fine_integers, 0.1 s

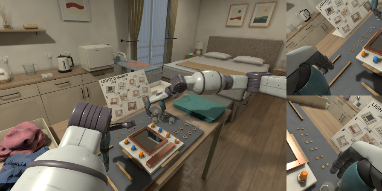R 775 -158 84, 2 1 -100, 86 50 2, 49, tips 21 23 154, 33 93 154, 9 93 154. L 648 278 172, 0 0 -100, -94 34 0, 119, tips 21 12 152, 30 -128 154, 6 -128 154. Base. Camera 259 440 599, 65 -62 -44, -68 -73 2
77523,-15834,8449,15597,27161,318,4948,2114,2299,15356,3326,9308,15424,879,9268,15396,64849,27777,17161,-18080,25658,5,11900,2143,1202,15234,2972,-12770,15420,592,-12838,15448,0,0,0

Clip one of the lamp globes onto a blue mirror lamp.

77524,-15836,7649,15586,27157,312,4633,2114,2799,15356,3324,9316,15422,879,9167,15496,64809,27760,17148,-18079,25656,9,11883,2198,1160,15231,2967,-12774,15401,595,-12842,15443,-10,-4,-2
